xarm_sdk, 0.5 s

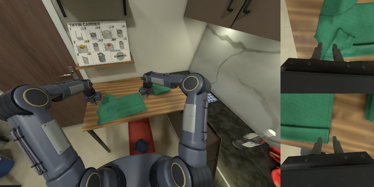R 591 -116 119, 8 8 -99, 40 -92 -4, 30. L 562 274 119, 10 -5 -99, 6 -100 6, 30. Base. Head -7 46. Camera 54 -9 723, 69 -8 -72, -12 -99 0
right.set_servo_cartesian([590.9, -116.1, 118.7, -177.8, -6.2, 23.0])
right.set_gripper_position(232)
left.set_servo_cartesian([562.0, 274.0, 118.9, 176.8, -5.8, 3.6])
left.set_gripper_position(232)
base.move(0.0, 0.0, 0.0)
head.move(-6.9, 45.7)

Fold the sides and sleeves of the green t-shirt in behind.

right.set_servo_cartesian([637.0, -102.7, 94.6, -176.4, -13.8, 34.0])
left.set_servo_cartesian([622.1, 266.8, 94.2, 174.7, -13.5, -12.7])
base.move(0.1, -0.1, 0.0)
